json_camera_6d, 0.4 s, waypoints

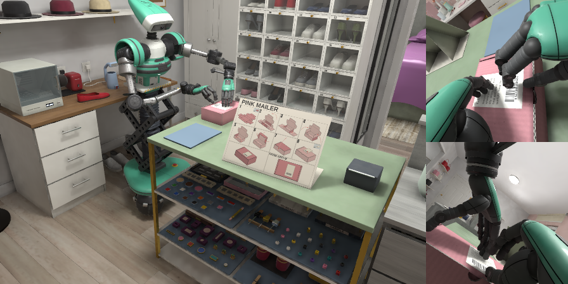R 5 -257 1990, 63 77 -14, 52 -54 -66, 17, tips 15 31 125, 24 63 125, 6 62 125, -10 40 66, -21 39 60. L 74 -248 2013, -1 89 46, 12 -46 88, 96, tips 15 22 117, 21 -116 118, 4 -117 119, -12 -117 116, -28 -112 96. Base. Camera 1594, 3 -90 -44
{"right": {"position": [0.005, -0.257, 1.990], "rotation": [0.583, -0.347, 0.735, 0.515, -0.542, -0.664], "gripper": 0.017, "thumb": [0.015, 0.031, 0.125], "index": [0.024, 0.063, 0.125], "middle": [0.006, 0.062, 0.125], "ring": [-0.010, 0.040, 0.066], "little": [-0.021, 0.039, 0.060]}, "left": {"position": [0.074, -0.248, 2.013], "rotation": [-0.992, -0.063, 0.107, 0.124, -0.458, 0.880], "gripper": 0.096, "thumb": [0.015, 0.022, 0.117], "index": [0.021, -0.116, 0.118], "middle": [0.004, -0.117, 0.119], "ring": [-0.012, -0.117, 0.116], "little": [-0.028, -0.112, 0.096]}, "base": [0.000, 0.000, 0.000]}

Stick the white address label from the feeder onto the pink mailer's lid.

{"right": {"position": [-0.033, -0.269, 1.994], "rotation": [0.586, -0.350, 0.731, 0.526, -0.521, -0.672], "gripper": 0.017, "thumb": [0.015, 0.030, 0.125], "index": [0.024, 0.062, 0.125], "middle": [0.006, 0.062, 0.125], "ring": [-0.010, 0.040, 0.066], "little": [-0.021, 0.039, 0.060]}, "left": {"position": [0.085, -0.252, 1.999], "rotation": [-0.992, -0.070, 0.105, 0.126, -0.489, 0.863], "gripper": 0.096, "thumb": [0.014, 0.022, 0.118], "index": [0.021, -0.115, 0.118], "middle": [0.004, -0.116, 0.121], "ring": [-0.012, -0.116, 0.116], "little": [-0.028, -0.114, 0.095]}, "base": [0.000, 0.000, 0.000]}
